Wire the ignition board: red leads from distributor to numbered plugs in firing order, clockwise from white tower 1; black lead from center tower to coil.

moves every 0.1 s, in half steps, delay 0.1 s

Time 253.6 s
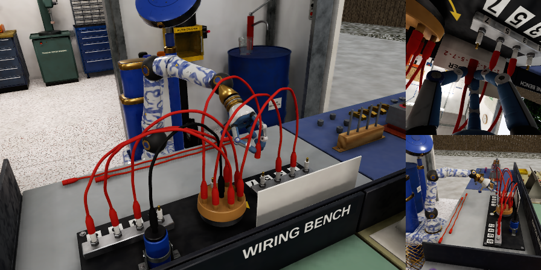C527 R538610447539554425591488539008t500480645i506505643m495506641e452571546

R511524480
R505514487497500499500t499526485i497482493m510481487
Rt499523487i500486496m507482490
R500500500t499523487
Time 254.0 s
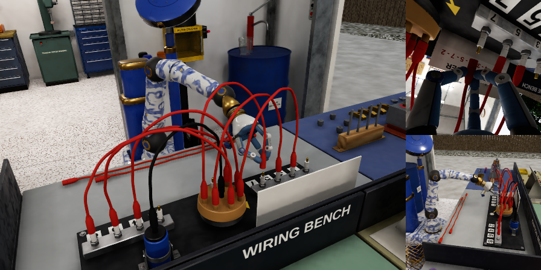C527 R541615442541548422591490541008t500480645i507505643m495506641e454572544

Rt499527484m507482490
Rt499529482
Rt499528483
R500504500504500498500t499527484
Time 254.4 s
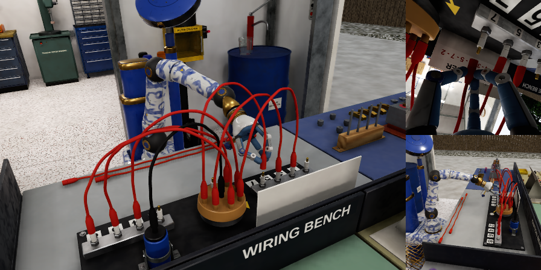C527 R541615442541548422591490541009t500480645i507505643m494506642e455572544

R502508499508502499500
R501510497508504499500t499528483
R501510497508504499500
R500510500506502499500
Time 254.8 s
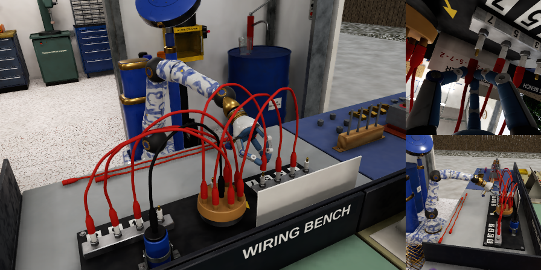C527 R541616442540551424591487539009t500480645i507505643m494506642e455572543

R500512500
R500514500
R500514500
R500512500
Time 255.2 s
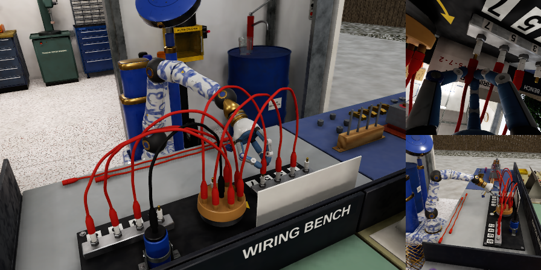C527 R541619442539553425591486538009t500480645i507505643m494506642e456573542

R500514500t499528482i498485495m509481488
R500518500t499531480i495483493m512479485
R500520500502500499500t499532479i492481490m515478482
R501522497t499531480i491480489m517477480
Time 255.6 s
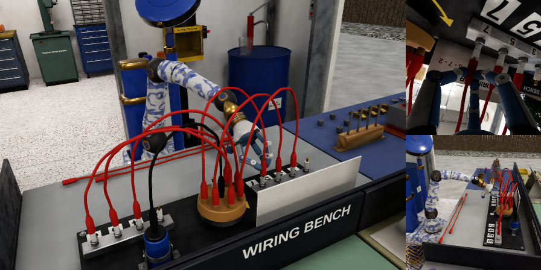C527 R541621442540552424591486538008t500480645i506505643m494507642e456573542

R501526497t499531479i492480489
R501526497t500528484i474483475m523484479
R502520499
hold
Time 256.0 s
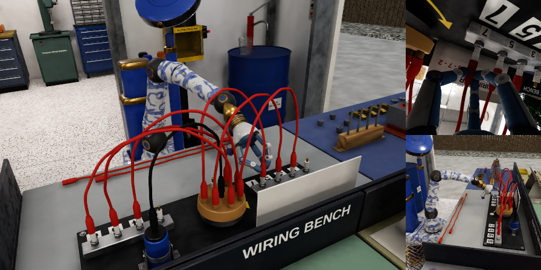C527 R541622442540552424591485538008t500481644i505505643m494507642e456573542

hold
R502510499
R502502499
R502498499
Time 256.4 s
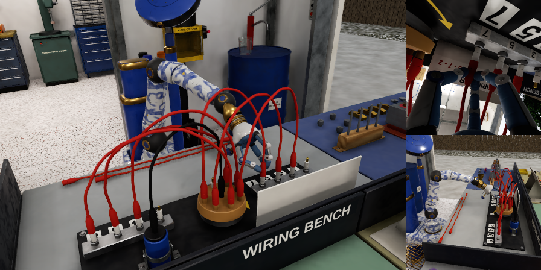C527 R541622442540552425591486538008t500481644i504506643m494508642e456573542

R502496499
hold
hold
R500496500t500521489i480486482m517487485
R497496499500500500500t500508497i493495495m506495496
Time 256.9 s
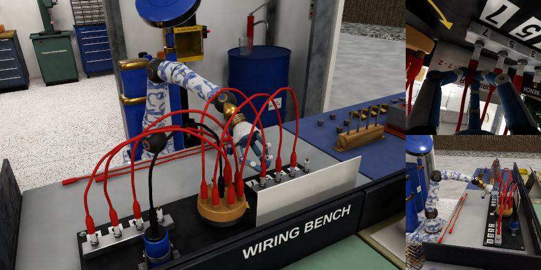C527 R541622442540553425591486538008t500481645i505506643m494507642e456573542

Rt500499500i501500500m499500500
R496496500t500499500i501501500m499500500
R495492504t500499500i501501500m499500500
R491486510t500498500i501501500m498500500
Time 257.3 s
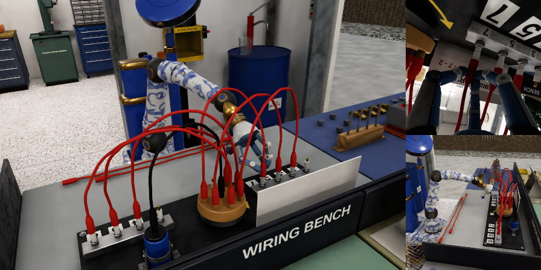C527 R541621442540553425591486538012t500479645i507507644m493509642e456573542

R489478520t500494500i506503500m492503501
R486472528502500499500t500494501i512505502m488504503
R483470538510506498500i513505502m488504503
R484470544517512495500t500499501i510504502
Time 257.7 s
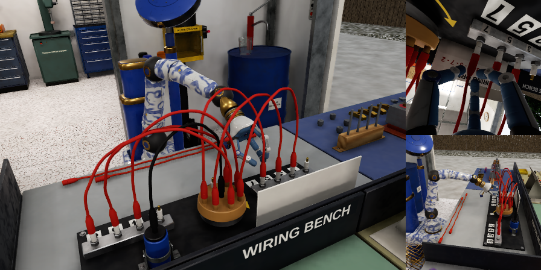C527 R538617446540553425591485538024t500474645i513510644m486511644e452572545

R489474550525516492500m495501501
R490482554528518490500i503501501m497500501
R494490557531518491500m498500501
R496494558531520491500
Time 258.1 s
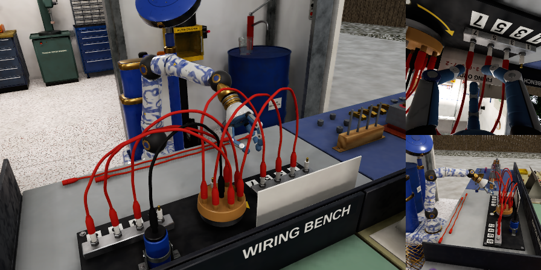C527 R535612456535563430594475525036t500473646i522513646m478513646e448571549

R499498559533520490500
R499502559533520490500
R499504559531520491500
R499506559531518491500
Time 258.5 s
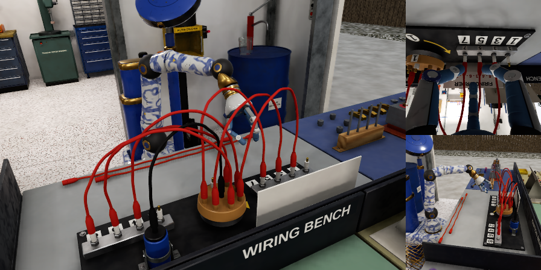C527 R535612469531575441593465505037t500473646i523513647m477513646e447571551

R500504556533518490500
R500504556533520490500
R500506556531520491500
R498506557531520491500
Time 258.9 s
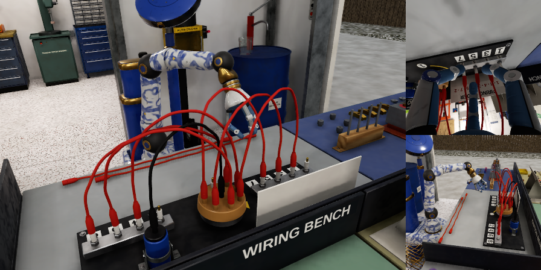C527 R535613482529584455590460483037t500473646i523513647m477513646e447571551

R498504557531518491500
R499504559530518489500
R499506559530518489500
R498506557533520490500
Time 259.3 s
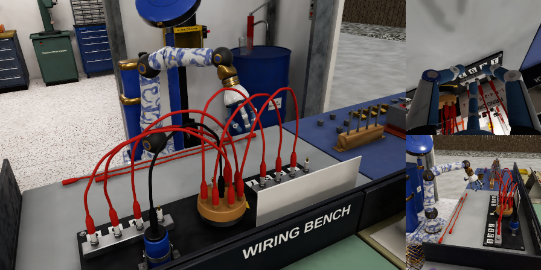C527 R534614495531590470583459462037t500473646i523513647m477513646e445570553

R500504556533520490500
R498506557531518491500
R498506557531518491500
R498506557531518491500e478500505
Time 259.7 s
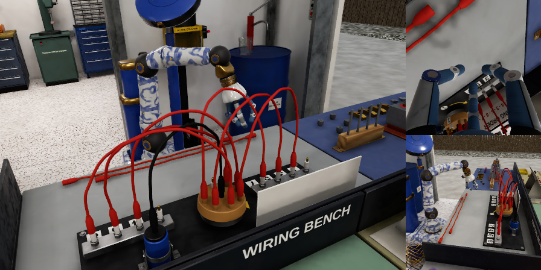C527 R534615508534593486573465442037t500473646i523513647m477513646e442570555

R500510556530518489500
R503514558532518489500
R506520554533520490500
R508526549531520491500
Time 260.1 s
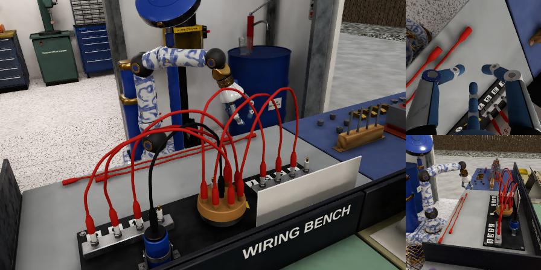C527 R535617521540592502562474425037t500473646i523513647m477513646e438570556

R511536541530518489500
R515544531530518489500
R519546518525514492500
R518542512517510495500
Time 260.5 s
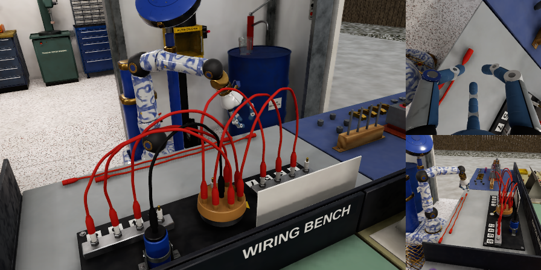C527 R537625530548586515548489413037t500473646i523513647m477513646e435571558

R517536508510506498500
R511528506504502498500
R505514502
hold
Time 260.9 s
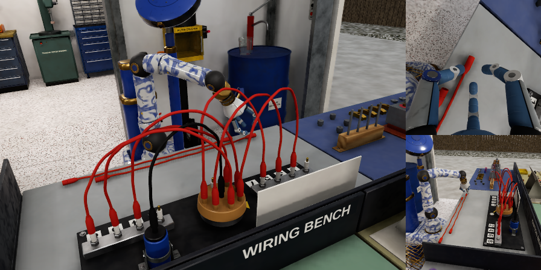C527 R541632532551584520544495410037t500473646i523513647m477513646e437570557

R500500500
hold
R502500499
R507510501
R513522505500498500500
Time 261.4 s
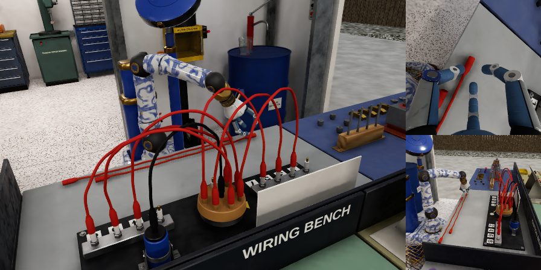C527 R541633532551584520544495410037t500473646i523513647m477513646e437570556

R515532509
R514534507500498500500
R509530507
R506520504
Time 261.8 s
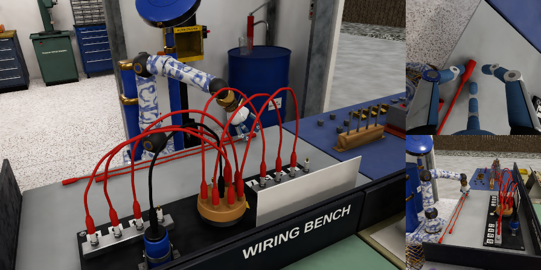C527 R544640534551584521545495411037t500473646i523513647m477513646e440570555

R503510503
hold
Rm497501501
R500502500
Rt500502500i498498500m499499501
R500506500t500504500i496497500m502498501
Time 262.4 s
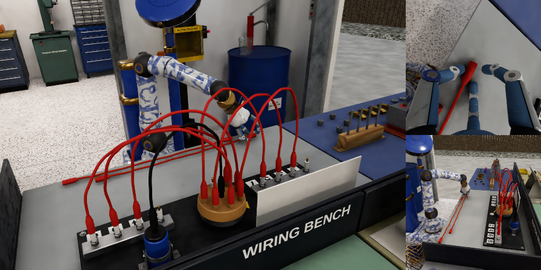C527 R545641534551584520545495411036t500473646i523513647m479513645e441570555

R500510500t500504500
R500512500t500504500i496498500m501498501
R500512500t500504500i496498500m500498502
R501514502t500504500i496498500m499498502
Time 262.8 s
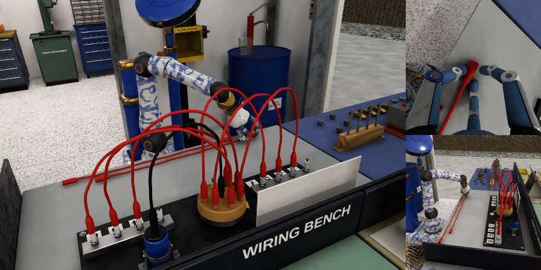C527 R545643534551584520545494411024t500478646i518510647m487510644e442570555

R501514502t500505500i496498500m498498503
R503512501t500499500i496497500m493500503
Ri495497500
Ri495497500
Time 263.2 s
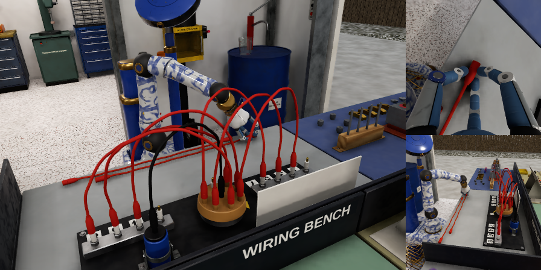C527 R545643534551584521545495411017t500480646i514508647m491509644e442570555

Rt500507498i493496496m501496500
Rt500519491i480488485m515488490
Rt500529484i470482473m526481478
Rt500530482i472480473m528480474
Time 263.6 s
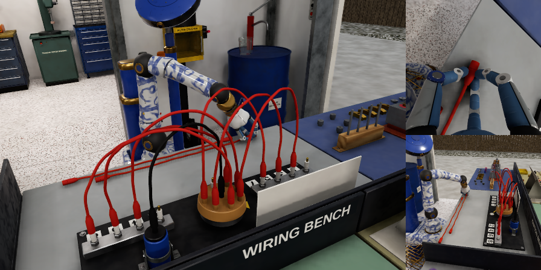C527 R545643534551584521545495411010t500482645i508507645m493508643e442570554

Rt500528483m523480477
Rt500528483i473479474m520480479
hold
R502508499
R502496499i474478473m519479479
